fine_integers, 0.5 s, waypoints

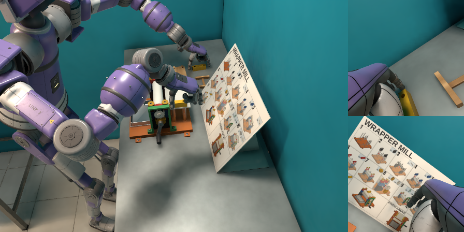R 544 -1 232, 0 0 -100, 94 34 0, 54, tips 15 0 125, 15 94 126, 6 43 74, -10 41 66. L 487 502 21, 0 0 -100, -91 -41 0, 59, tips 15 4 125, 15 -97 125, 6 -43 74, -10 -40 66. Base. Camera 724 -669 878, -23 66 -71, 96 25 -7
54431,-102,23211,17979,25733,-14,5387,1472,-27,12461,1454,9391,12553,642,4329,7374,-984,4062,6558,48656,50177,2051,-26399,17002,-16,5901,1500,367,12480,1522,-9726,12530,638,-4343,7420,-1001,-4042,6577,0,0,0

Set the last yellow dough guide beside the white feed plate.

54435,-104,23211,17979,25732,-14,5413,1473,-103,12478,1477,9434,12472,644,4330,7385,-982,4062,6568,48675,50164,2053,-26398,17005,-13,5007,1518,-168,12487,1527,-8798,12538,638,-4345,7477,-1000,-4041,6587,7,-10,1
